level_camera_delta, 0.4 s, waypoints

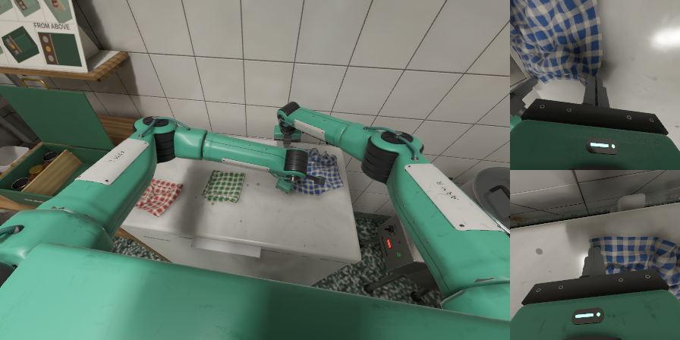R 146 630 634, 9 98 18, 99 -7 -12, 0. L 122 604 411, 5 94 34, -51 31 -80, 2. Base. Head 9 52. Camera 654, 0 79 62, 100 0 0

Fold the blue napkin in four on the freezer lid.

R505500500497500504538 L500500500500500500501 B500500500
